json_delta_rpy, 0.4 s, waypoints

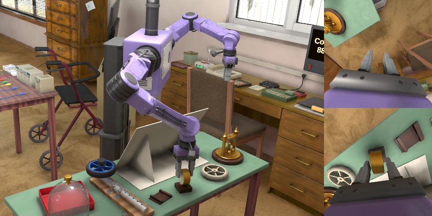R 294 -374 77, 0 0 -100, -87 -50 0, 46. L 421 279 320, 1 1 -100, -23 97 1, 32. Base. Camera 408 -1773 884, -15 92 -35, 98 18 6

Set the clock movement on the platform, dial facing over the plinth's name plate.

{"right": {"position": {"x": 0.1, "y": 0.0, "z": 0.2}, "grip": 0.00}, "left": {"position": {"x": 0.2, "y": 0.1, "z": -0.1}}}
